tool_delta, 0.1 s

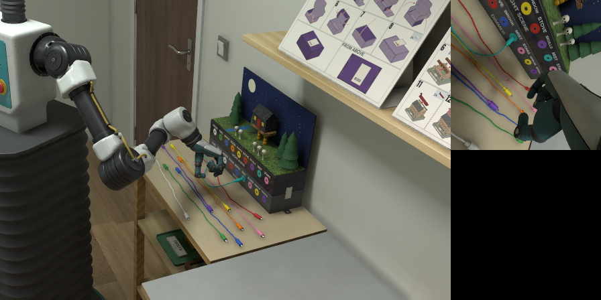R 26 953 1571, 13 90 -41, 89 8 45, 16, tips 17 26 106, 17 70 108, 6 44 74, -10 41 66, -22 39 60. Base. Camera 1067, 4 47 88, 100 -8 0

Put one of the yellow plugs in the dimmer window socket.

R500499500500500500499t500502500i500496499m500500500r500500500l501499500 B502500495
